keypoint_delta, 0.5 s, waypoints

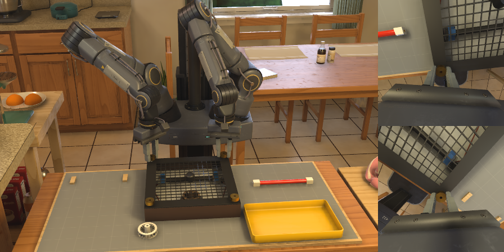R -146 759 1323, 0 100 0, -69 0 -72, 25. L 110 759 1336, 0 100 0, -99 0 16, 25. Base. Camera 1592, -1 44 90, 100 2 0

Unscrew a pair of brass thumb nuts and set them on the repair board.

R501497500479499484518499517 L500497500525499496476499504 B500500500
